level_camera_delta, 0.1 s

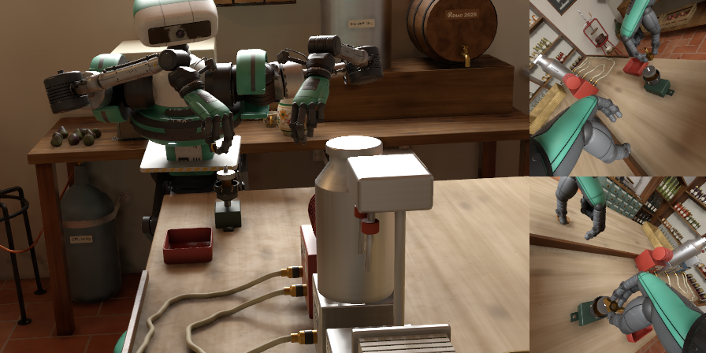R -124 462 1760, 1 100 2, 79 1 -62, 13, tips 15 29 124, 24 58 126, 6 55 125, -10 42 56, -22 42 51. L 77 457 1826, 0 100 0, 40 0 92, 49, tips 15 -15 125, 23 -78 125, 6 -78 125, -10 -40 66, -22 -39 60. Base. Camera 640, -1 29 96, 100 4 0

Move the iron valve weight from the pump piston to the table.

R474507525500503501487t502508498i498493497m500499499r500501500l501499501 L479499492500500500501t500500500i500499500m500500500r499500500l500500500 B500500500
